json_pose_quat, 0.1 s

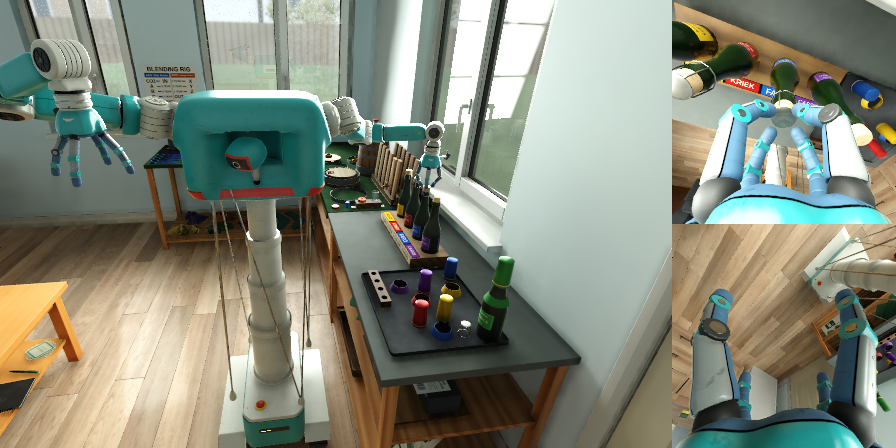R 366 -317 548, 0 0 -100, 0 100 0, 126, tips 0 -73 123, 72 0 123, 0 72 123, -72 0 123. L -165 661 293, -1 -1 -100, 44 90 -1, 28, tips 0 21 124, 21 0 123, 0 -21 124, -21 0 123. Base. Camera 1176 82 793, -89 14 -44, 14 99 2
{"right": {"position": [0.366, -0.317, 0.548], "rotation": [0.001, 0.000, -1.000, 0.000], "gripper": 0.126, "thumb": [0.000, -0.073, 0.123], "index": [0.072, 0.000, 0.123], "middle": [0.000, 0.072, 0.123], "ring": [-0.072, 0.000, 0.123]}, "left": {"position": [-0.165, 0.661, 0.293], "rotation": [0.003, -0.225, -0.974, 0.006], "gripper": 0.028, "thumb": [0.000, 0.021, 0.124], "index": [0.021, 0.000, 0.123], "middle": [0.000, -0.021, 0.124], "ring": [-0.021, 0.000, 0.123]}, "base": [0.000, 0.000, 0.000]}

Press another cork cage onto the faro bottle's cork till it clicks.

{"right": {"position": [0.367, -0.317, 0.548]}, "left": {"position": [-0.165, 0.662, 0.296], "gripper": 0.017, "thumb": [0.000, 0.015, 0.124], "index": [0.016, 0.000, 0.123], "middle": [0.000, -0.016, 0.123], "ring": [-0.015, 0.000, 0.123]}}
